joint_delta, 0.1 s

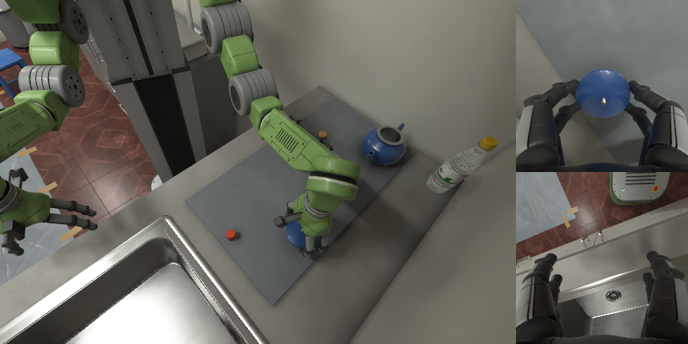R joints 18 -30 83 61 119 149 11, 431 -309 85, 0 0 -100, 0 100 0, 126, tips 18 -74 147, 18 74 147, -18 74 147, -18 -74 147. L joints 3 39 12 55 131 133 122, 646 226 55, 0 0 -100, -99 11 0, 69, tips 19 45 147, 18 -40 146, -18 -39 146, -18 42 147. Torso joints 794. Base. Camera 790 4 652, -49 27 -83, 40 91 5

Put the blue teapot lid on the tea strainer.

L555451576524423605368485t500495499i500513498m500511498r500484498 B500500500
